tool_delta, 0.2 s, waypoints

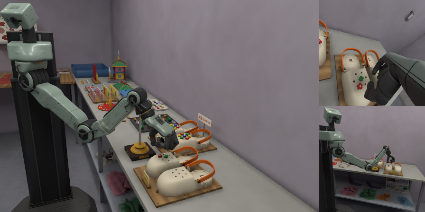R 37 535 964, 0 100 1, 91 0 -41, 13, tips 22 34 129, 24 80 131, 8 52 89, -13 48 79. Base. Camera 667, 1 33 95, 100 -4 0

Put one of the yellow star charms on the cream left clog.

R484525491499499531501t500500500i500500500m500500500r500500499 B500500500
